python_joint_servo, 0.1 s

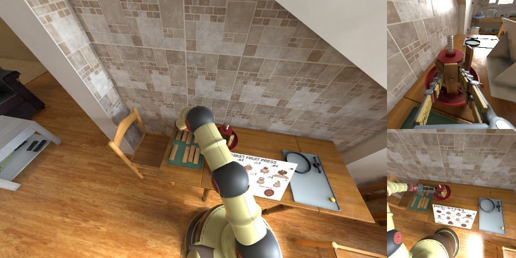R joints -30 58 8 79 -60 77 -34, 679 103 917, 18 -87 -46, -98 -21 0, 45. Torso joints 265. Base. Camera 56 205 1748, 61 5 -79, 9 -100 0
arm.servo_j([-0.519, 1.016, 0.132, 1.384, -1.048, 1.338, -0.589])
arm.gripper.move(0.045)
torso.move(0.265)
base.move(0.000, 0.000, 0.000)

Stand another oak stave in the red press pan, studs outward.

arm.servo_j([-0.434, 0.852, 0.121, 1.487, -0.845, 1.079, -0.772])
